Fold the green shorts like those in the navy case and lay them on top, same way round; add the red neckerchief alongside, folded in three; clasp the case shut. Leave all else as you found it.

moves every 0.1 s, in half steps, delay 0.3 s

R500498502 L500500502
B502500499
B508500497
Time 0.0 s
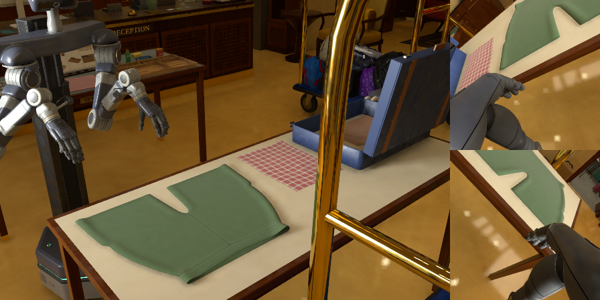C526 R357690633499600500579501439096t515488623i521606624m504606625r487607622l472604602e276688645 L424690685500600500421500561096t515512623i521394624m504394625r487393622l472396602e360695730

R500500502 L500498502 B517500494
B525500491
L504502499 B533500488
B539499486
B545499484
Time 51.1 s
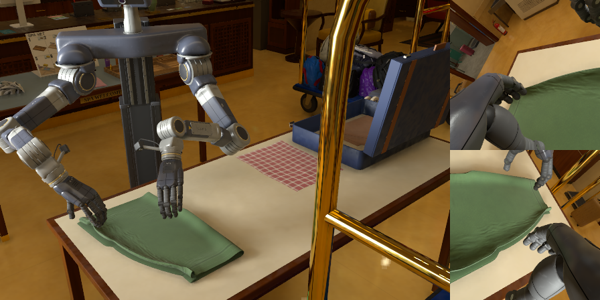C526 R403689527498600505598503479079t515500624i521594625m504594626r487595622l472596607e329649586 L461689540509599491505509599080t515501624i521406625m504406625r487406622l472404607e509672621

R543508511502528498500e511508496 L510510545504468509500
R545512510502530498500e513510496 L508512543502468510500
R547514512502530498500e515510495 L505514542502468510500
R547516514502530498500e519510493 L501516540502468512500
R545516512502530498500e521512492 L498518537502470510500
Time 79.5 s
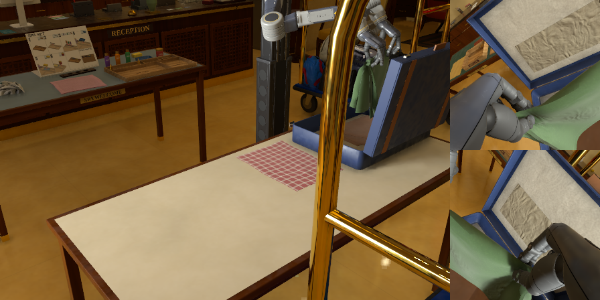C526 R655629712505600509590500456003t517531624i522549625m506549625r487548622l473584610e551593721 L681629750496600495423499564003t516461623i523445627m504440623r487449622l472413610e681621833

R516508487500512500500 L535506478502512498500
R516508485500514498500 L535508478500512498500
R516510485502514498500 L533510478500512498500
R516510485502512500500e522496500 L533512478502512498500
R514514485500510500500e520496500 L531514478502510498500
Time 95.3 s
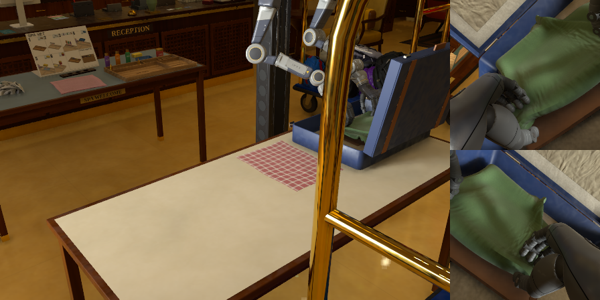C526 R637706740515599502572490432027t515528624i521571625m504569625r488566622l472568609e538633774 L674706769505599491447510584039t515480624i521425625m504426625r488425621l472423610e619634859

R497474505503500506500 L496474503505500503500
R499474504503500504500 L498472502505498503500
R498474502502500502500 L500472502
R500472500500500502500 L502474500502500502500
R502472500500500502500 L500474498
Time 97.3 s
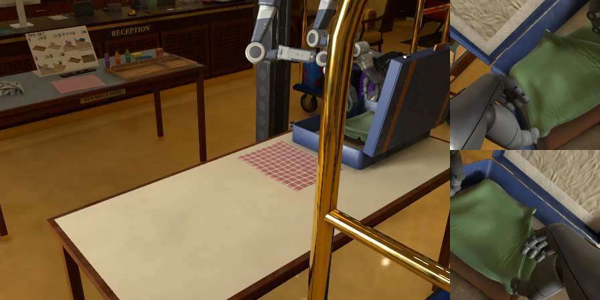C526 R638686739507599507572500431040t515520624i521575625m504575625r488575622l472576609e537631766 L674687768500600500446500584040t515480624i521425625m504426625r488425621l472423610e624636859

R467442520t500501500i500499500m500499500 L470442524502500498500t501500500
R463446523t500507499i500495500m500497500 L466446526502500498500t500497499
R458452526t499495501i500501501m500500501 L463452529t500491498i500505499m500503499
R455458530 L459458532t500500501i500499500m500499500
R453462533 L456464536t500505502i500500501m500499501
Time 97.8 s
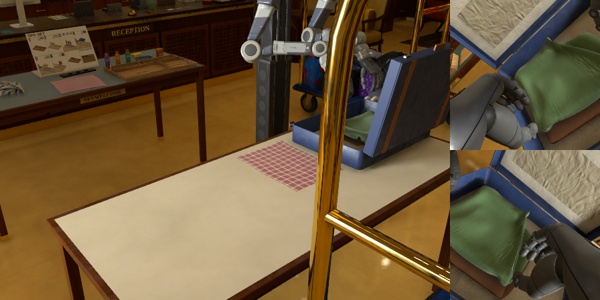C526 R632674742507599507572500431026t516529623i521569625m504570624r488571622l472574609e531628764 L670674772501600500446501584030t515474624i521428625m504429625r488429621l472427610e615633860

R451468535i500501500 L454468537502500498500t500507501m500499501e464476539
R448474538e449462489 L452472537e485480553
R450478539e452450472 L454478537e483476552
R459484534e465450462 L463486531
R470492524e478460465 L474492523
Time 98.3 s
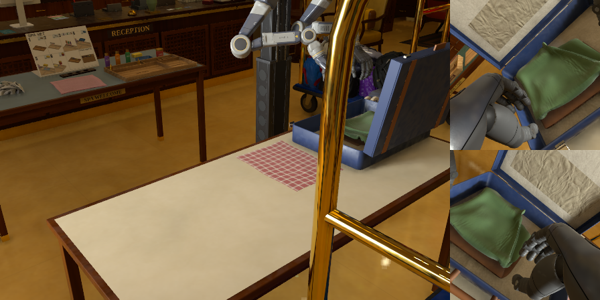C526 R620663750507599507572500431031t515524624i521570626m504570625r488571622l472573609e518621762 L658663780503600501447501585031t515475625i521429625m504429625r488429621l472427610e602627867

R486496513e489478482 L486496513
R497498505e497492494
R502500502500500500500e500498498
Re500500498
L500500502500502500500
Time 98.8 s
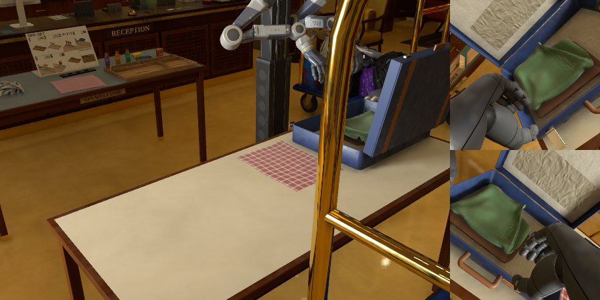C526 R610659757507599507572500431031t515524624i521570625m504570625r488571622l472573609e510610755 L649659787503600501447501585032t515477624i521430626m504429625r488429621l472427610e597620876

hold
hold
hold
hold
hold
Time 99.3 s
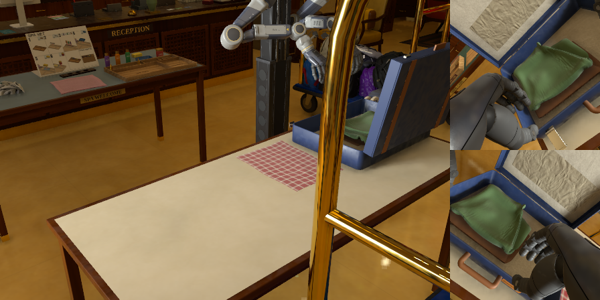C526 R610659757507599507572500431031t515524624i521570625m504570625r488571622l472573609e510610755 L649659787503600502447500585032t515477624i521430626m504429625r488429621l472427610e598620876

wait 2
B500498500
B500494500
R500500502 B501487500
B501479501
B501472501
B501466501
B502460501
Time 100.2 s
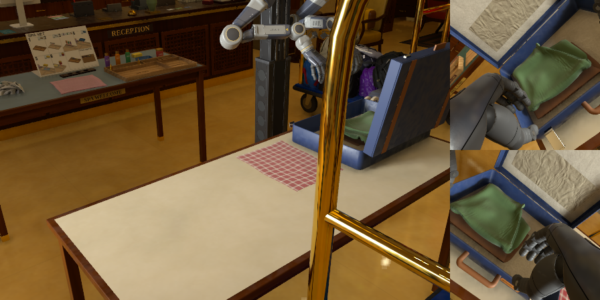C526 R609659756507600507572500431031t515524624i521570625m504570625r488571622l472573609e508610753 L648659786503600501447501585032t515477624i521430626m504429625r488429621l472427610e595620875

B502455501
B502451501
B502447501
B502443502
B502441502
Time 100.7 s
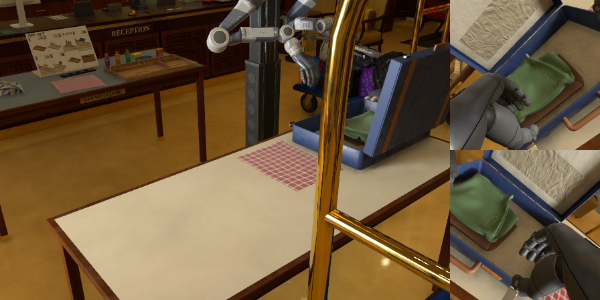C526 R593659743507599507573500431031t515524624i521570625m504570625r488571622l472573609e493610740 L632659773503600501447501585032t515477624i521430626m504429625r488429621l472427610e580620862

B503439502
B503438501
B503437501
B502438502
B502440502
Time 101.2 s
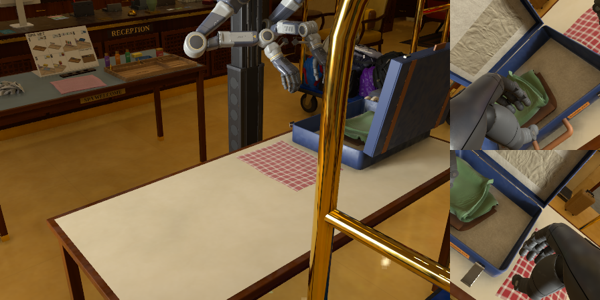C526 R569659722507599507573500432031t515524624i521570625m504570625r488571622l472573609e469610719 L608659753503600501446501584032t515477624i521430626m504429625r488429621l472427610e555620842

B502443502
B503445501
B502449501
B502453501
B502458501
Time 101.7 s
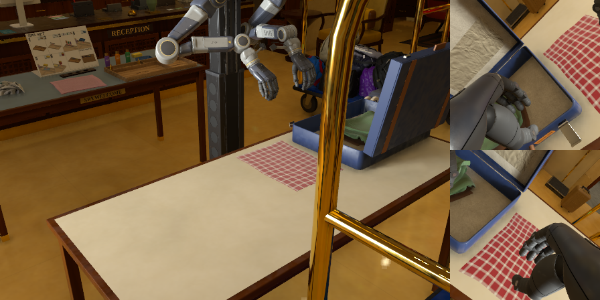C526 R544660700507599508573500432031t515524624i521570625m504570625r488571622l472573609e444610697 L582659731503600502446500584032t515477624i521430626m504429625r488429621l472427610e529620820

B502464501
B501470501
B501477501
B501483501
B500490500
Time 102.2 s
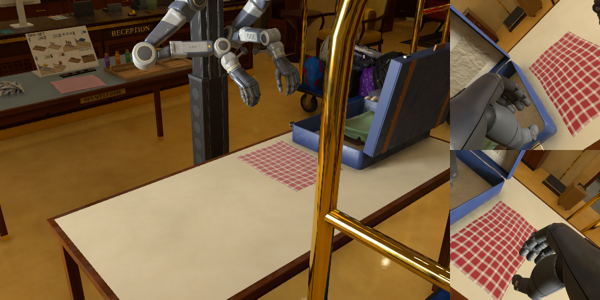C526 R525660684507599508574500432031t515524624i521570625m504570625r488571622l472573609e425610680 L563659715503600502446500584032t515477624i521430626m504429625r488429621l472427610e510620803

hold
hold
hold
R500504502 L500504502
R498516500e498514500 L498516500e500516500
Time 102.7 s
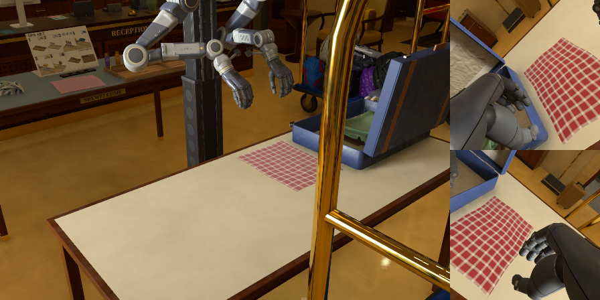C526 R519660679507599508574500433031t515524624i521570625m504570625r488571622l472573609e419611675 L557659710503600502445500584032t515477624i521430626m504429625r488429621l472427610e504620798

R498530500e500532500 L498530500e500532500
R498540500e500540500 L498540500e500540500
R500548502e500540500 L500550502e498538502
R501546504e500540500 L501548504e498538502
R501538504e500540500 L501538504e500540500
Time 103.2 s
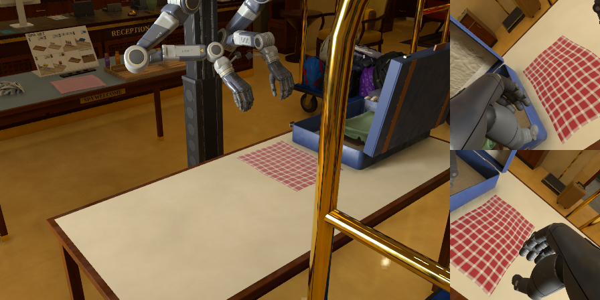C526 R519663679507599507574500432031t515524624i521570625m504570625r488571622l472573609e419614675 L558663710503600502445500584032t515477624i521430626m504429625r488429621l472427610e504624798

R500540502e500540500 L500538502e500540500
R500538502e500540500 L500538502e500540500
R500538502e500540500 L500540502e500540500
R500538502e500540500 L500538502e500540500
R500538502e500540500 L500538502e500540500
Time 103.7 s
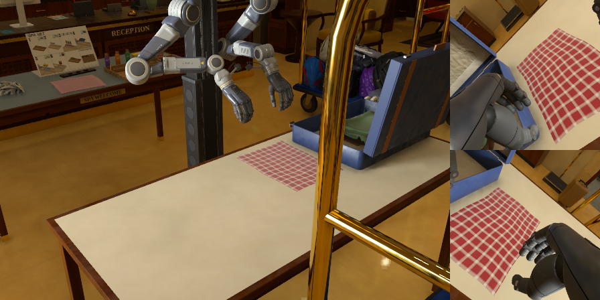C526 R519676679507599507574500433031t515524624i521570625m504570625r488571622l472573609e419625675 L558676710503600502445500584032t515477624i521430626m504429625r488429621l472427610e504635798

R501538504e500540500 L500538502e500540500
R500536502e500540500 L500536502e500540500
R500532502e500540500 L500532502e500540500
R500522502e500536498 L500522502e502538498
L500510502
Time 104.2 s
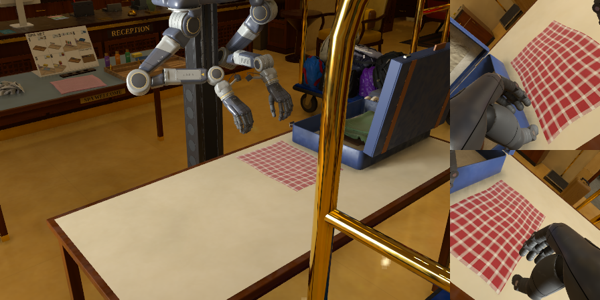C526 R519687679507599507574500432031t515524624i521570625m504570625r488571622l472573609e419636675 L558687710503600502445500584032t515477624i521430626m504429625r488429621l472427610e504646798

hold
R500500502
hold
hold
hold
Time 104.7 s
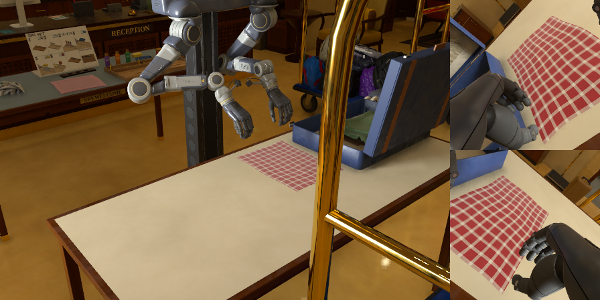C526 R519692679507599507574500433031t515524624i521570625m504570625r488571622l472573609e419643675 L558692710503600502445501584032t515477624i521430626m504429625r488429621l472427610e504653798

Re507484470
Re518464440
R498500502e526456430
Re530454432 L500500502
Re537452434
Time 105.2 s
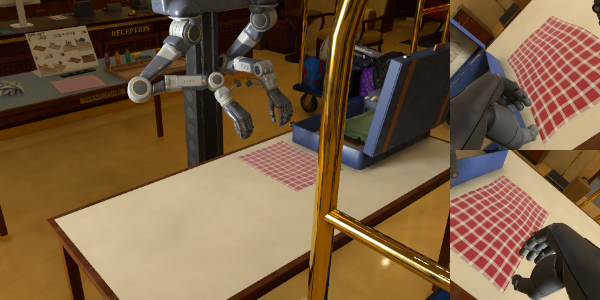C526 R519692679507599507574500433031t515524624i521570625m504570625r488571622l472573609e420641672 L558692710503600502445501584032t515477624i521430626m504429625r488429621l472427610e504653798

R501500504e542450440
Re549450445
Re552448448
R500502502e551452454 L500502502
R498510502e534476476 L500510502
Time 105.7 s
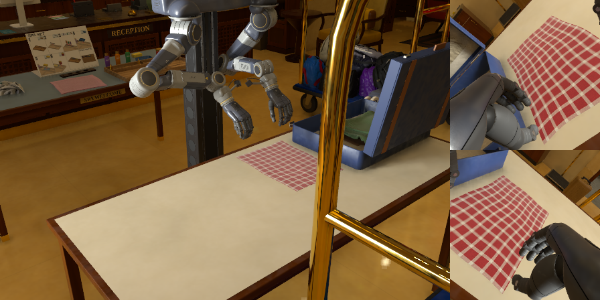C526 R519692679507599507574500432031t515524624i521570625m504570625r488571622l472573609e429628654 L558692710503600502445501584032t515477624i521430626m504429625r488429621l472427610e504653798

R499522504498498502500 L500522502
R499534506 L498536502500502500500
R499544508498498502500 L498546500
R499550506499498504500 L498550498500502502500e511504506
R499550506497498505500 L498550498e515506505
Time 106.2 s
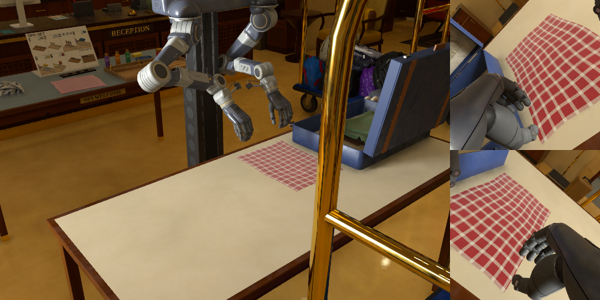C526 R519696679506600507574500433031t515524624i521570625m504570625r488571622l472573609e439620645 L558695710503600502446500584032t515477624i521430626m504429625r488429621l472427610e504653798

R499548506496498503500e492540524 L500548500500502500500
R499546506498498502500e439572568 L498546500500502500500
R501536504498498502500e431572579 L498536500
R502524502e465544553 L496526501
R502514502e490518522 L500516502
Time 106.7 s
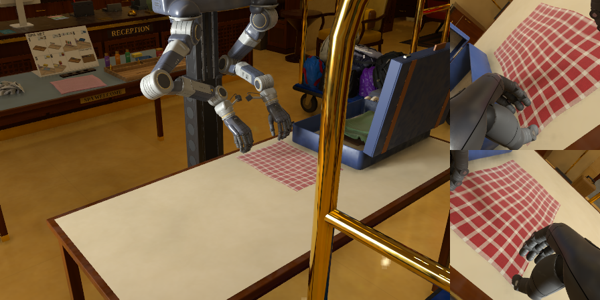C526 R519709680503600505576501434031t515524624i521570625m504570625r488571622l472573609e440629648 L557709709502600502447499585032t515477624i521430626m504429625r488429621l472427610e506654800

R502506502
hold
hold
hold
L498500502
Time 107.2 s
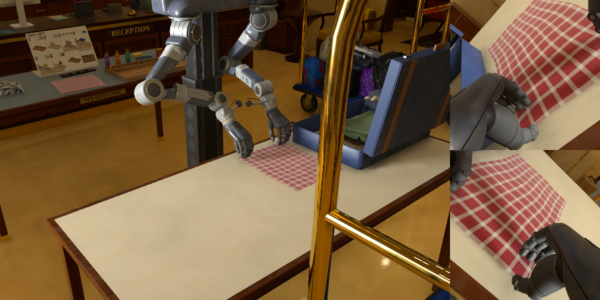C526 R519714680502600504576501435031t515524624i521570625m504570625r488571622l472573609e431640661 L557715709502600502447499585032t515477624i521430626m504429625r488429621l472427610e507655799

hold
L500504502
L500504502
hold
L498500502500502500500
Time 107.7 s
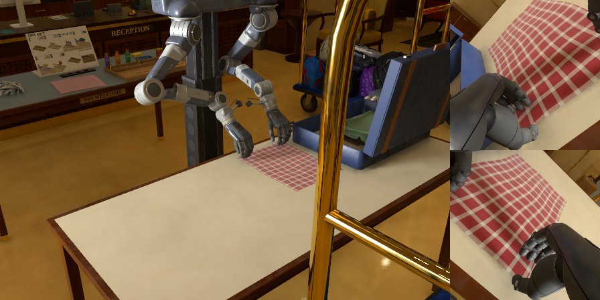C526 R519714680502600505576501435031t515524624i521570625m504570625r488571622l472573609e431640661 L557715709502600502447499585032t515477624i521430626m504429625r488429621l472427610e507655799

hold
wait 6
R500500502 L500500502
R500502502 L500502502
R500502502 L500504502
R500502502 L500506502
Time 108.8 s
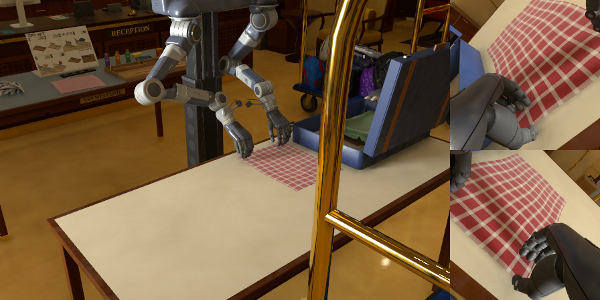C526 R519714680502600505576501435031t515524624i521570625m504570625r488571622l472573609e431640660 L557715709502600502448499585032t515477624i521430626m504429625r488429621l472427610e507655799

L500506502
R502500502 L500506502
hold
L499506504500500502500i501498500
hold
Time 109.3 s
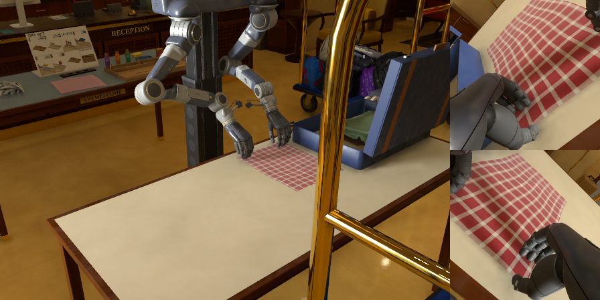C526 R520715680502600504576501435031t515524624i521570625m504570625r488571622l472573609e431640661 L557716709502600502448500585031t515477624i521431625m504430625r488429621l472427610e507655799

hold
Li500497501
R498500500e496504509
R498502502498504502500e499508508 Lm499500500
R498502502498508502500e507508505
R500502502500510502500 Li501497501
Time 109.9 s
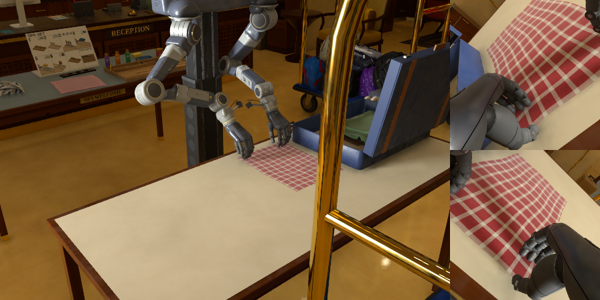C526 R520715680502600504576501435031t515524624i521570625m504570625r488571622l472573609e432640661 L557716709502600501448500585031t515476624i521431625m504430625r488429621l472427610e508655799

R500502502500508502500 Li501496501
hold
hold
hold
hold
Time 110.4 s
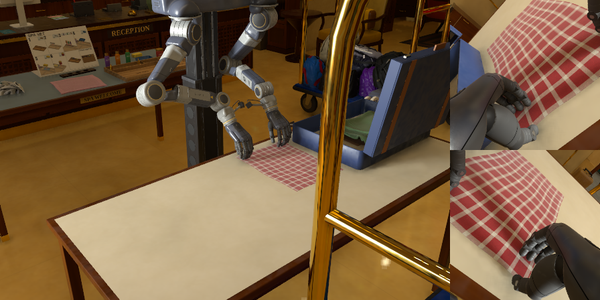C526 R519716681501600504571502430031t515524624i521570625m504570625r488571622l472573609e432642663 L557716709502600501448500585031t515476624i521431625m503430625r488429621l472427610e508655799

R500498500
Li500495501
R500500500
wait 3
Li501495501
R500502502
R500504502 Li501494501
hold
hold
R500502500 L500504502i500495501
R500504500
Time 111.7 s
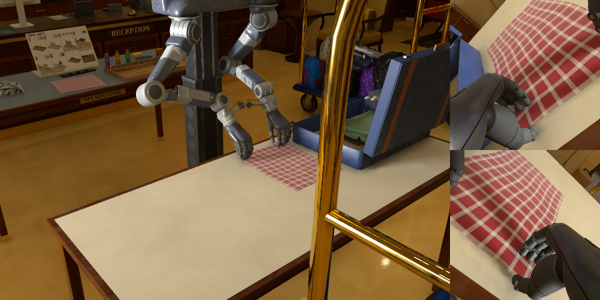C526 R519716680501600504572502430031t515524624i521570625m504570625r488571622l472573609e432642663 L557716709502600501448500585032t515476624i521429626m503430625r488429621l472427610e508655799

L500506502
hold
Rm500501501 Li500497500
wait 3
Rt500504500i500495500m500496501r500495500l501494500 Lt500496500i500503500m501505500r500504500l501505500
Li500504500
Rt500504500i500495500m500496500r500495500l500495500 Li500504500m500505500r500504500l500505500
Rt500503500i500495500m500495500r500495500l500495500 Lt500497500i500504500m500505500r500504500l500505500
Rt500503500i500495500r500495500l500495500 Lt500497500i500504500m500505500r500504500l500505500
Rt500503501i500494500m500496501r500495500l500495500 Lt500497500i500504500m500505500r500504500l500506500
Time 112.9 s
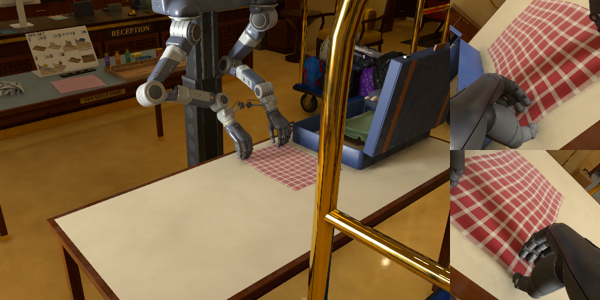C526 R519716680501600504572502430024t515527624i521566625m504566625r488566622l473568609e432642663 L557716709502600501448500585026t515473624i521430625m504434625r488433621l473431610e508655799

Rt500504501i500494500m500496501r500495500l500495500 Lt500497500i500505500m500505500r500504500l500506500
Rt500505500i500494500m500496500r500495500l500495500 Lt500497500m500505500r500504500l500506500
Rt500507499i500494499m500495500r500495500l500495500 Lt499497500i500505500m500505500r500504500l500506500
Rt500507499i500493499m500495500r500495500l500495500 Lt499496500i500505500m500505500r500504500l500506500
Rr500495500l500495500 Lt500496500i500505500m500505500r500504500l500506500
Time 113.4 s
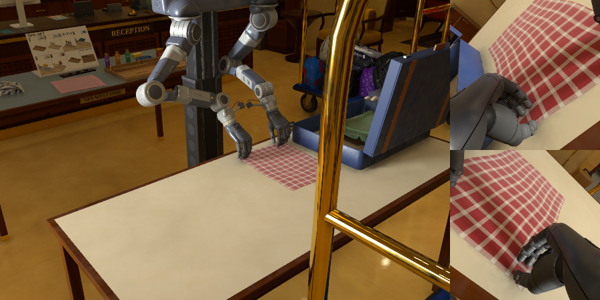C526 R519716680501600504572502430012t515532625i521558626m504559625r488559622l472560609e432642663 L557716709502600501448500585015t516469624i521436625m504442625r488439621l472440610e508655799

R500504502t500505500i500496500m500496500r500494500l500495500 Lt500496500i500505500m500505500r500504500l501506499
Rt500504500i500496499m500496500r500494500l500495500 Lt500495500i500506500m500506500r500504500
Rt500505500i500496499m500496501l501496500 Lt500495500i500507500r500504500
Rt500507499m500495500 Lt500494500i500508499m500504499r500504500l500501500
Rt500508499m500495500 Lt500498499i499509498r500505500
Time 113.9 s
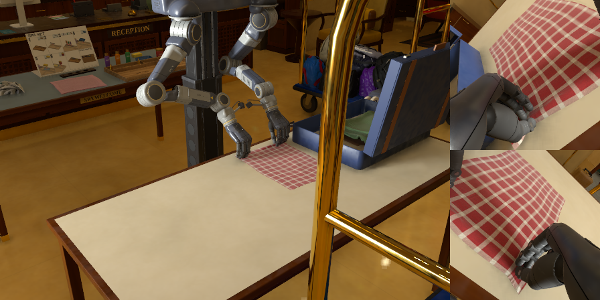C526 R519716680501600504572502430000t515538625i521550626m504553625r488550622l472552609e432642663 L557716709502600501448500585005t515465624i521441626m504449626r488445621l472450609e508655799

Li499509498r500505500
Rt502515495i499493497m500497498 L499506504
Rt504529486i498484493m501493496 Lt501482495i499505497m501505497
R498504500t506541476i497477488m501490494 Lt503468487i499512494m501509495
Ri497476488m501490494 L499506504t505457477i498518490m501512493
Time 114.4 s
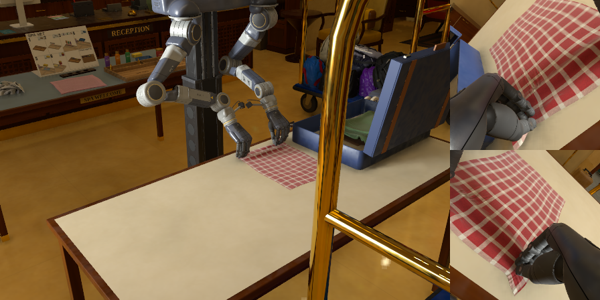C526 R520716680501600504572502430000t514541626i521550626m504548626r488547622l473549609e432643663 L557716709502600501448500586000t515466625i521450626m504451626r488452622l472451609e508655799

hold
Lt506466480
L500506502i497519490
Rt507535479
hold
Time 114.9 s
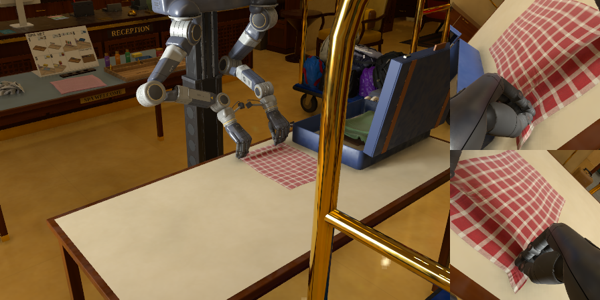C526 R519717680501600504572502430000t513548623i522549625m503547624r488547622l473549609e432643663 L557716709502600502448499585000t515455622i522450625m505456624r488453621l473451609e508655799

Ri496477488 Lt505468480
hold
L501504504
hold
hold
L500506502
hold
hold
hold
L500504502
hold
hold
hold
L501506504
hold
hold
L500504502
hold
L500506502
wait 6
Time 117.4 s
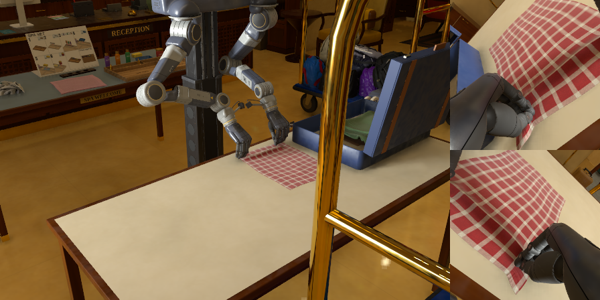C526 R519717680501600504571502430000t513550622i522549625m503547624r488547622l473549609e432643663 L557716709502600502448500586000t515454622i521449625m505456624r488453621l473451609e508655799

hold
hold
L501504504
hold
L500506502
hold
hold
hold
hold
L500504502
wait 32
R500496500 L502500502
R502490498 L504494499
R505482495 L506486497
R505476495 L505478495
R505474495 L503476495
R505476495t502493502i499502500m501503501r500504500l500503500 L506476497
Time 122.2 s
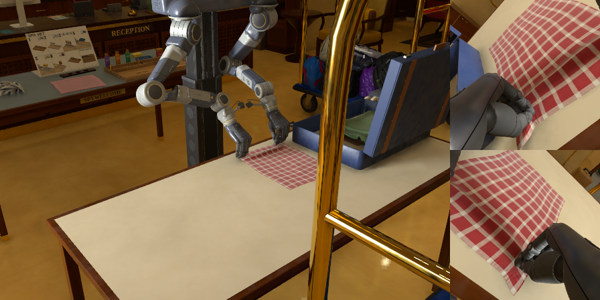C526 R519716680501600504571502430000t513550622i522549625m503547624r488547622l473549609e432642663 L557716709502600502448499585000t515454622i521449625m505456624r488453621l473451609e508655799

R505480495t501493501i500502500m501504501l500504500 L506482497500498500500m500505496r500496500l500496500
R504486497t501493501i500501500 L504488497
R502492500t501504498i500494499m500501500 L502492500t505469481
Rt500500499i500496500m500501501 Lt504472484i498519491m500504497
Lt503480489i499514493m499502498
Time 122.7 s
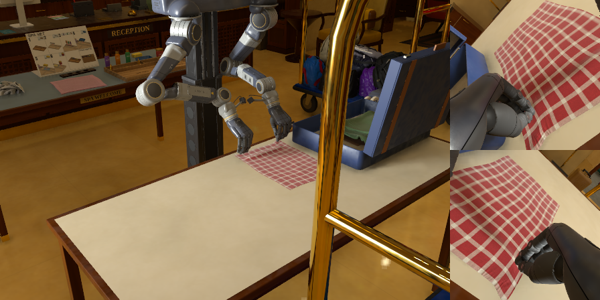C526 R521710678501600504571502430000t514547623i522553626m503548625r488550622l473552609e432640661 L559710707502600502448499585000t515454622i521449625m505455624r488452621l473450609e509656798

Ri499497499m499502501 Lt502488494i499510496m499500500
Rt499499500i499499500 Lt500497497i498504498m499498501
Ri500499500 Lt499507501i497498501m500497502
Li499499501
L498502502m499497502
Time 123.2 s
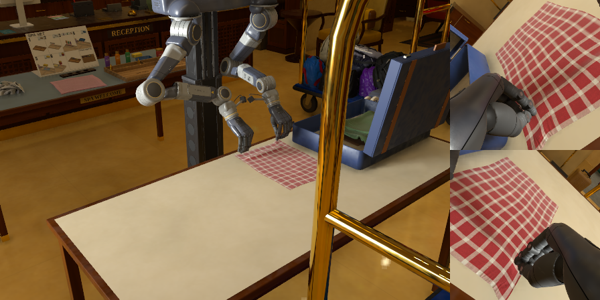C526 R521709678501600504571502430000t514546622i523551626m503548625r488551622l473553609e432640661 L559709707502600502447499585000t515451621i525451625m503453623r488449621l472447609e509656798

Lt499504501i500501500
hold
Lm500499500
Lt502487495i499508496m501503498
Rt500497500i500503501m500504501r500502500l499502500 Lt502490496i499505497m501501498r499497500l500498501
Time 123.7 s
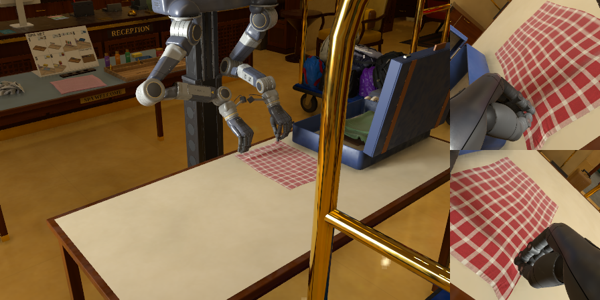C526 R521709678501600504571502430000t514546622i523551626m503549625r488551622l473553609e432640661 L559709707502600502447499585000t514457621i522447626m503450625r488449622l472447609e509656798

R499500504t499486502i501513503m499513502r499512501l498511501 L502500500t501506501i500491501m500490501r499488501l498489502
R499502504498502498500t499474501i501522502m498522501r499523501l499521501 Lt500525503i502477503m499478502r499477501l499479501
R501502504t500474501i500519500m500522501r500518500l501522500 L502500498498498500500t500530503i501478502m500480501r501483500l501478499
R501504504498502498500t501483500i499516498m501514499r501509499 L502502498i499482499m501486499
R499504506t501493500i498510498m502507499r501507499 L504502499498498500500i498492498m501491499r500493499l501493499
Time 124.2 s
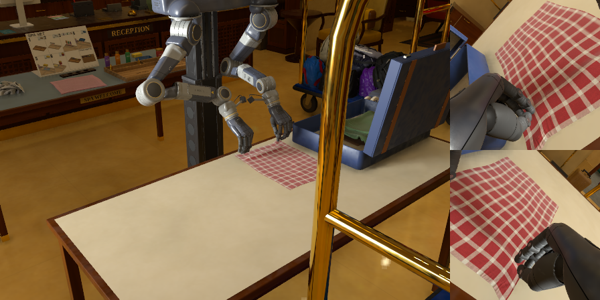C526 R521709678501600504571502430007t513537623i524559628m502559627r487559623l471560610e432640661 L559710707502600502447499585000t514458621i522444626m503444625r487441622l471440611e510656798

R499504504498500498500t501498500i498505498 L502502500i499497499m501495500
R501506504 L500504500t500500501r500496500
R501506504 L500504500500498498500
R500506502500502500500t501501501m500499500 L500506502
R498506502i499499500 L500506502t501499500i499501499
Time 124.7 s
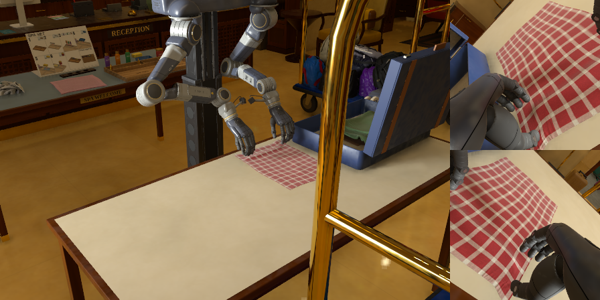C526 R521710678502600502571500429047t514515624i522578626m503578626r488577622l472579610e432642662 L559710706501600501446500584047t514485623i522422626m504423626r487423621l472421609e510657797

R498506502m501499499 L500506502
R501506504 L500506502
R501506504 L500506502498500500500
R501506504498500500500 L500506502
R500506502 L500508502
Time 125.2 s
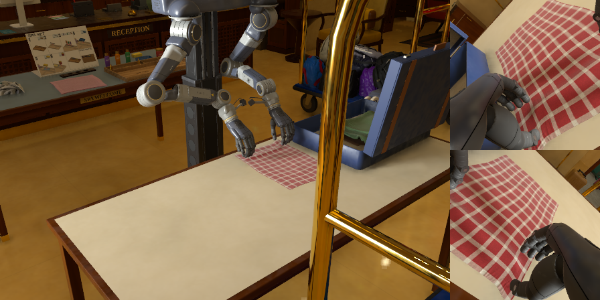C526 R521712678502600502570500428045t515516625i521577626m504577625r488578622l472579610e432642663 L560712705502600501445500584045t515483624i521423625m504423626r488423622l472421609e510657797

L500506502
R498502502 L500504502
R498502502
hold
hold
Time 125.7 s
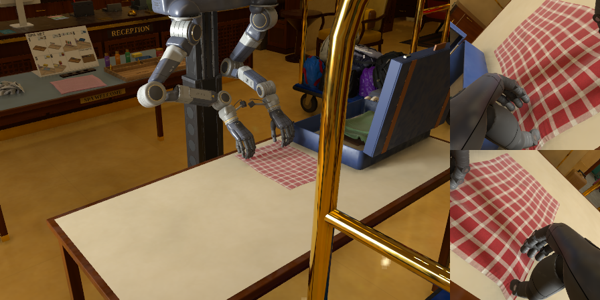C526 R521714679502600501570499429045t515516625i521577626m504577625r488578622l472579610e433643663 L560714705502600500445501584045t515483624i521423625m504423626r488423622l472421609e510657797

hold
R500502502 L500502502
L500506502
R500504502 L500508502
L500506502
L500504502
R500502502 L498504502
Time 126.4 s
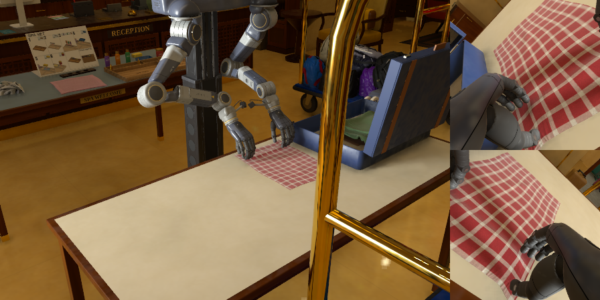C526 R521715679502600501570499428045t515516625i521577626m504577625r488578622l472579610e433644664 L560715705502600500445501584045t515483624i521423625m504423626r488423622l472421609e510657797

L498506502
R498502502 L500506502
R498502502
R500504502
hold
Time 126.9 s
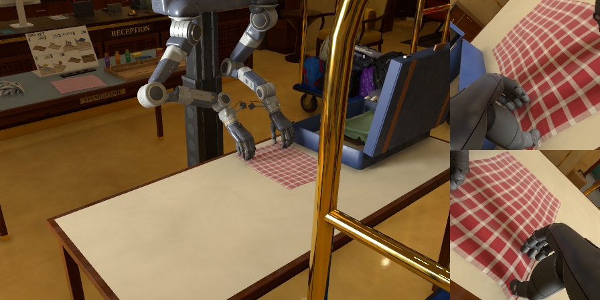C526 R521715679502600501570499428045t515516625i521577626m504577625r488578622l472579610e433644664 L560716705502600500445501584045t515483624i521423625m504423626r488423622l472421609e510657797

hold
R500502502
R500504502 Lm500499499
R500504502
Lt501499501
Lm500500501
hold
